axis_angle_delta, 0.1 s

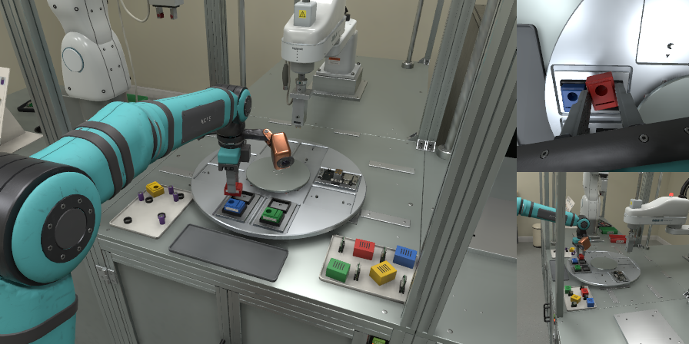R 773 -239 85, 1 0 -100, 99 -12 1, 33. Base. Camera -47 -308 647, 84 0 -54, 0 -100 0

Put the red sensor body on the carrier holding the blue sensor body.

position: 0.1 -2.5 0.1; rotation: 0.00 0.04 -1.00 13.8; gripper: 2.2
base: 0.0 0.0 0.0
